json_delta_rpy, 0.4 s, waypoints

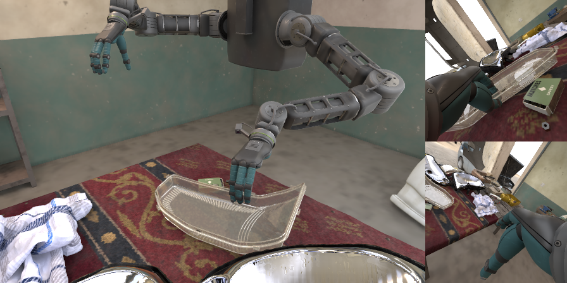R 632 -6 249, 4 15 -99, 86 49 11, 96, tips 15 -12 123, 21 106 124, 4 106 125, -13 107 122. L 577 493 23, 41 20 -89, -81 -38 -45, 0, tips 15 -41 124, 21 -54 126, 4 -54 125, -13 -55 121. Camera 962 910 426, -55 -72 -42, -79 61 -2

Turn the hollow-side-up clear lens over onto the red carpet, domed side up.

{"right": {"position": {"x": -0.1, "y": 0.0, "z": -0.2}}, "left": {"position": {"x": -9.8, "y": -8.1, "z": 37.9}, "rotation": {"roll": -0.3, "pitch": 0.0, "yaw": -0.3}, "grip": 0.01, "thumb": {"thumb_x": 1.9, "thumb_y": -17.3, "thumb_z": -7.3}, "index": {"index_x": -0.8, "index_y": 13.0, "index_z": -5.1}, "middle": {"middle_x": 0.3, "middle_y": 5.4, "middle_z": -2.6}, "ring": {"ring_x": 1.0, "ring_y": 1.9, "ring_z": -1.0}}}
